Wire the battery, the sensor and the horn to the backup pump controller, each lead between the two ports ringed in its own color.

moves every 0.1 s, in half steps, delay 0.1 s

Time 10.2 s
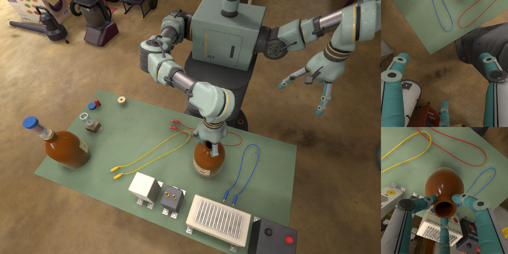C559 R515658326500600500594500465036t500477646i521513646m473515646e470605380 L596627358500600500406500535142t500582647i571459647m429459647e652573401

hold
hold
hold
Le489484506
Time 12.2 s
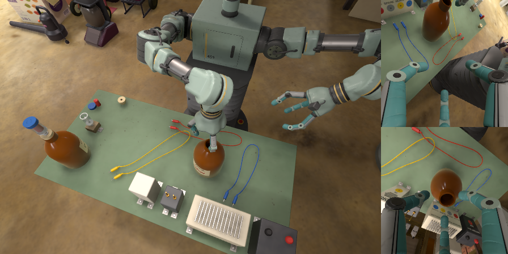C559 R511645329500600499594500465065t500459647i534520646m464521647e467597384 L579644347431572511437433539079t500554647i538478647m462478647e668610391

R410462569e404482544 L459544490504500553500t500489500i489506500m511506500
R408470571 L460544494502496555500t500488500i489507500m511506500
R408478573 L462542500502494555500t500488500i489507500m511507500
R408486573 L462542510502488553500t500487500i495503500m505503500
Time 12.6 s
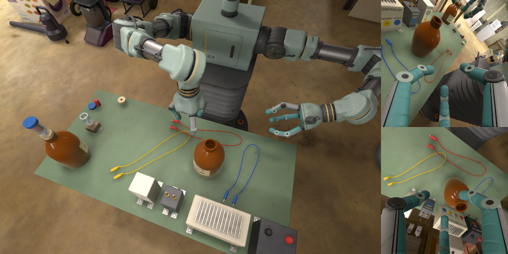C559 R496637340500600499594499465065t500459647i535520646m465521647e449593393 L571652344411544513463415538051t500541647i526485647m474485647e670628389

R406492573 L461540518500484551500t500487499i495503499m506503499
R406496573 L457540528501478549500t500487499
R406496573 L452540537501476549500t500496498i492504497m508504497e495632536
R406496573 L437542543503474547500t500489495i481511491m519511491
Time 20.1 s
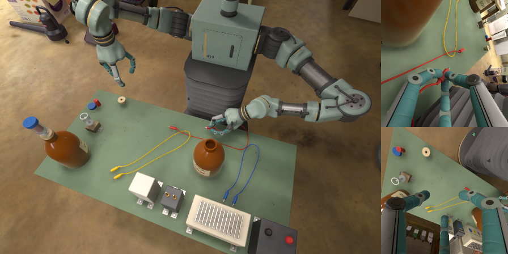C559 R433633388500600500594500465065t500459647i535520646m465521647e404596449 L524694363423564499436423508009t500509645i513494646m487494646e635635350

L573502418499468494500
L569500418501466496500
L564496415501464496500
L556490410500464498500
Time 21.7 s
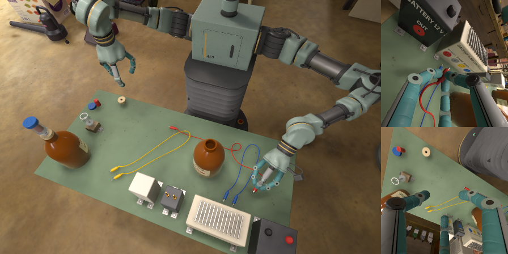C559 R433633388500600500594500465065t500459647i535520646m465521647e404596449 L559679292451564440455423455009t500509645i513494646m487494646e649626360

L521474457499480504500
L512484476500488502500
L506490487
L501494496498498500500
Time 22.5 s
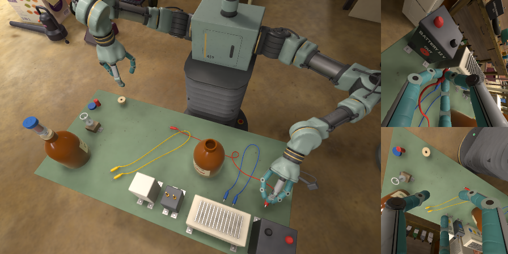C559 R433633388500600500594500465065t500459647i535520646m465521647e404596449 L564674282459562433464422450009t500509645i513494646m487494647e646625359

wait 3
L509488481500490502500
L519478458499480504500
L530466440499472506500
L534464436499470506500
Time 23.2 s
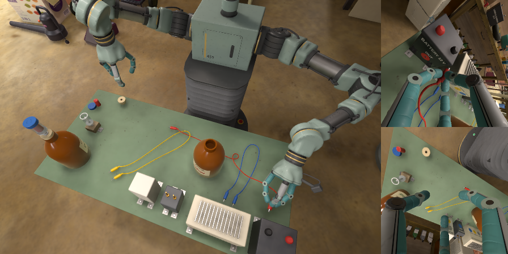C559 R433633388500600500594500465065t500459647i535520646m465521647e404596449 L566672277463561430469421447009t500509645i513494646m487494647e645624358

L525482441499474504500
L512506451499482504500
L501524468
L499526482
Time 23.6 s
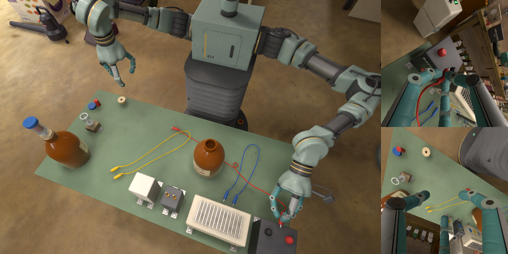C559 R433633388500600500594500465065t500459647i535520646m465521647e404596449 L570670266472560425479420443009t500509645i513494646m487494647e641623355

L499520494t500502501i497500499m503500499
L498512500t500505501i500499500m501499500
L500508502t500507501i501498500m499498500
L500510500t500507501i501497500m499497500
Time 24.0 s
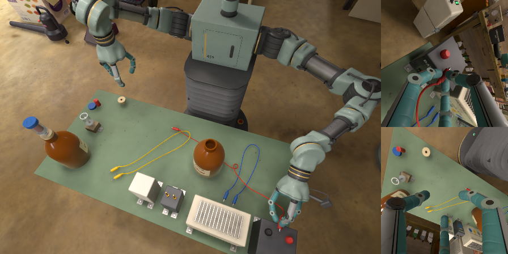C559 R433633388500600500594500465065t500459647i535520646m465521647e404596449 L570674265472560425480420443011t500512646i514494646m487494647e639625353

Lt500505501i501497500m499497500
Lt500504500
L500502500i501498501m499497501
Lt500500501
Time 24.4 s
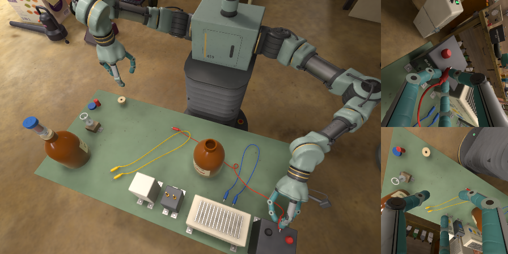C559 R433633388500600500594500465065t500459647i535520646m465521647e404596449 L569675264472560425480420444017t500518646i514492646m486493646e639626353

Lt500499500m500498501
Lt500497499i497501499m503501499
Lt500497498m504501499
Lt500493497i491505496m509504496
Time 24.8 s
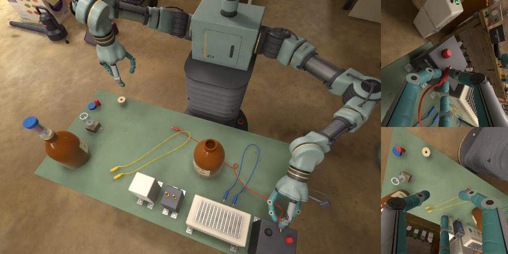C559 R433633388500600500594500465065t500459647i535520646m465521647e404596449 L569675265472560425480420444016t500517646i514493646m487493646e639626353

Lt500488494i485508491m515508491
Lt500485493i482510489m517509489
Li483509490
L503494509t500487493
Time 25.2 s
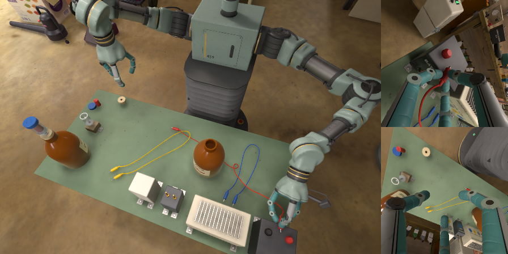C559 R433633388500600500594500465065t500459647i535520646m465521647e404596449 L569675264472560425480420443011t500515645i512494644m489495644e639626353

L505490517
L513488534
L517488549498500500500t500488494m516507491
L519510547490500502500
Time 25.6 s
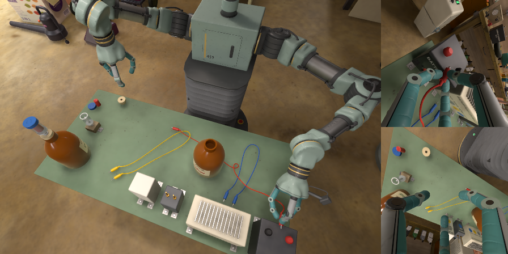C559 R433633388500600500594500465065t500459647i535520646m465521647e404596449 L571674268472560425480420443011t500515645i512494645m489495644e641626354

L513540536479500507500
L505568519478500509500
L499578506483502507500
L498574498
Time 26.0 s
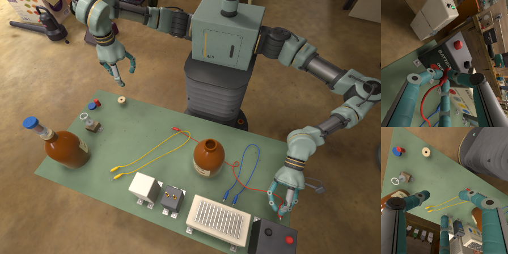C559 R433633388500600500594500465065t500459647i535520646m465521647e404596449 L573682273470551419483414452011t500515645i512494645m489495644e647633359

L498568498
L498554498500500500500
L498540500
L500524500m517506491
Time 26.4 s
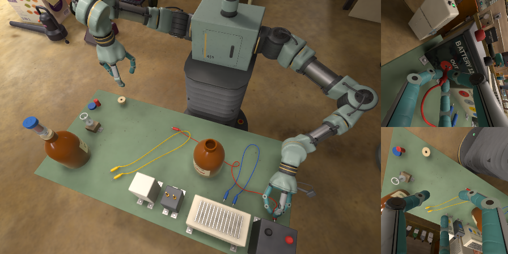C559 R433633388500600500594500465065t500459647i535520646m465521647e404596449 L572695272469549418483413454011t500515645i512494645m489495644e645642358

L500512502
L500504500
hold
hold
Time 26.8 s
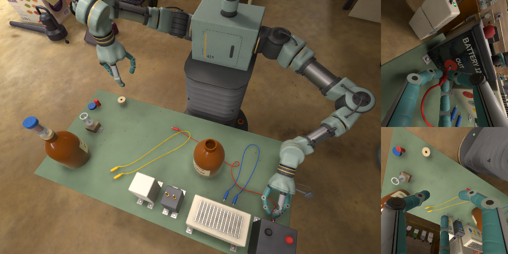C559 R433633388500600500594500465065t500459647i535520646m465521647e404596449 L572697272470549418483413454011t500514645i512494645m489495644e645643358

Li483509489
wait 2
L498496498507508497500
L497494491513516494500
L498492490511516496500
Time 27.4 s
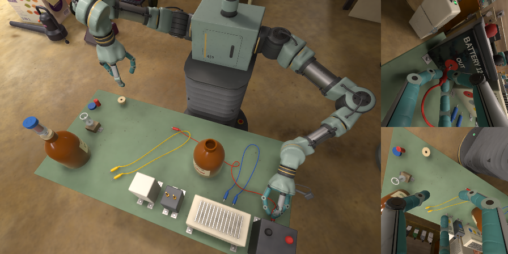C559 R433633388500600500594500465065t500459647i535520646m465521647e404596449 L572698272467552421480415452011t500514645i512494645m489495645e644641357

L497494493
L499498496
L497498495
L497498493
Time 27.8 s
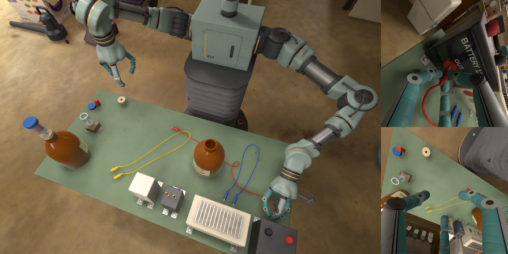C559 R433633388500600500594500465065t500459647i535520646m465521647e404596449 L571697270464554424477416451011t500514645i512494645m489495645e643639356

L497496495
L499496496
L498496498
hold
hold
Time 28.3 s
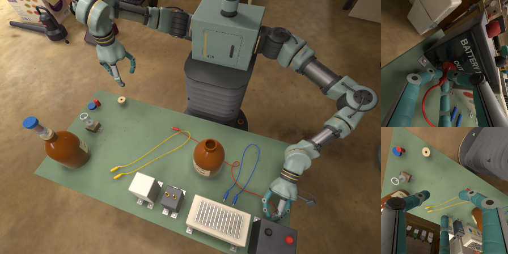C559 R433633388500600500594500465065t500459647i535520646m465521647e404596449 L571697269464554424477416451010t500514645i512494645m489494645e643639356

L499496496t500488494i481510488m519507489
L499496494t500487493i480511487m519507488
L496494489
L494494485m519508488
L493492483m519508489
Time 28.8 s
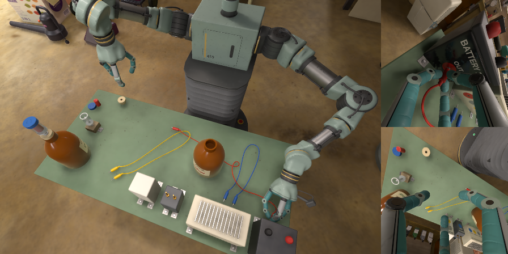C559 R433633388500600500594500465065t500459647i535520646m465521647e404596449 L571697269464555424477416451010t500513645i512493645m489494644e642639355

L493492481t500489494
Li481512487
hold
hold
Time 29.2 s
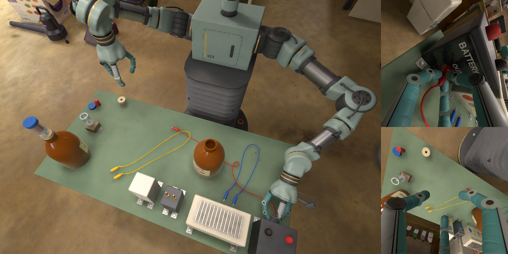C559 R433633388500600500594500465065t500459647i535520646m465521647e404596448 L570697267464555424477416450010t500512644i512492644m490493644e641638354

L498496498t500492496i485509491m515507492
L502496502t500497499i495503498m505502498
L501498504t500501500i500499500m499500500
L501496504t500502500i501499500m499499500
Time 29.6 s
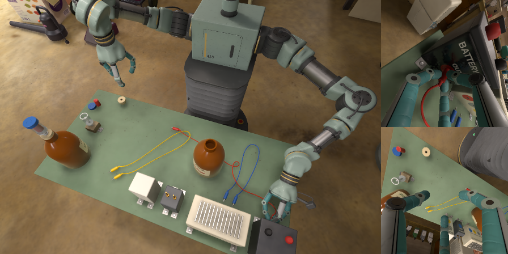C559 R433633388500600500594500465065t500459647i535520646m465521647e404596448 L570697267464554424477416451012t500514645i513492645m489493645e641638354

L506486513
L512474528500500500500
L512456550502502498500
L505446572505508497500
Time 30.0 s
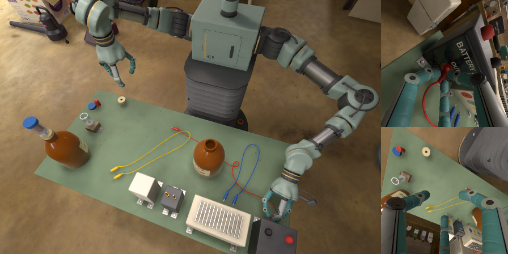C559 R433633388500600500594500465065t500459647i535520646m465521647e404596449 L572695270464554424477416451015t500515645i514491645m487492645e643638356

Re501498496 L482454590507518491500t500502501i500500501m498499501e527456522
L460470603512526486500t500503501i502499501m497499501
L447478609515532482500t500503501m496498501
L446478613517536482500t500503501i502499501m497499501
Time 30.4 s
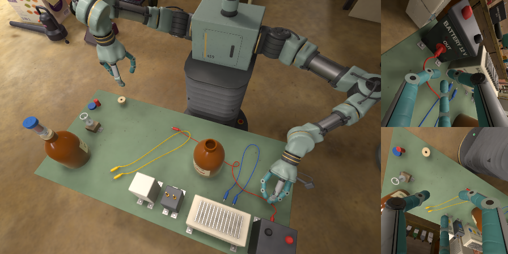C559 R433633388500600500594500465065t500459647i535520646m465521647e404596449 L568688287460561431466421450018t500517646i515491646m486491645e649631361

L448476613517538484500i502500501
L450476616516540486500
L450480614516542486500i501500500
L448482613514544488500
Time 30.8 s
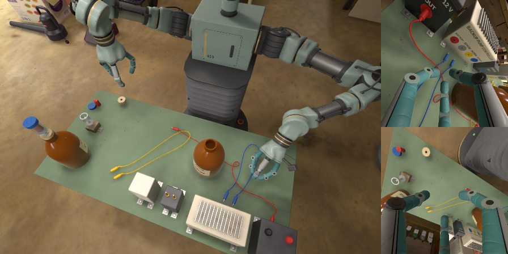C559 R433633388500600500594500465065t500459647i535520646m465521647e404596449 L557684311451572451445431454022t500519646i517491647m484491646e650622362

L446486613514546488500
L446488613512546490500
L442490613509548491500m499500500
L439490610509546495500
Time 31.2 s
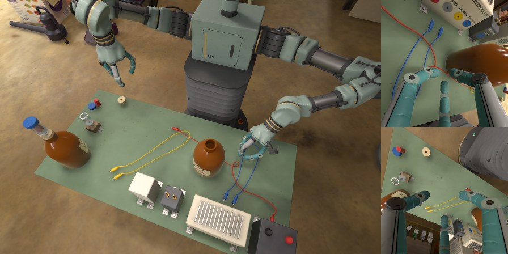C559 R433633388500600500594500465065t500459647i535520646m465521647e404596449 L548682329446578470430438465022t500519646i517490646m484491646e648618361

L429490604507546497500
L422492597505544497500e428468455
L413496592502544498500e413470448
L408498585502542500500
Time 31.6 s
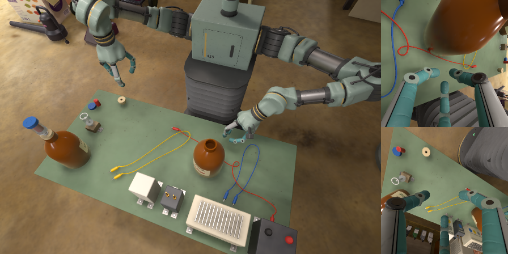C559 R433633388500600500594500465065t500459647i535520646m465521647e404596449 L535681348442581489421441485023t500519646i517490646m483490646e638613355

L401504578502540502500
L398512571501536504500
R502498502 L392522558499532506500
L389532548499526504500
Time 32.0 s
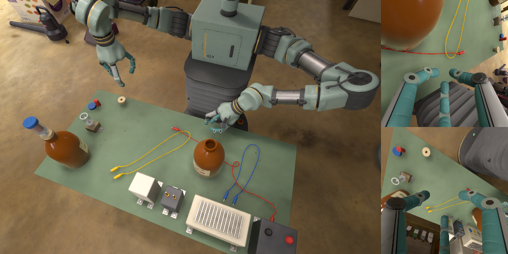C559 R433633388500600500594500465065t500459647i535520646m465521647e404596449 L517683363440580504420440504023t500519646i517490646m483490646e618610345

L389542536499522504500
L391550528501520504500
L392558520501516504500
L394560516501514504500
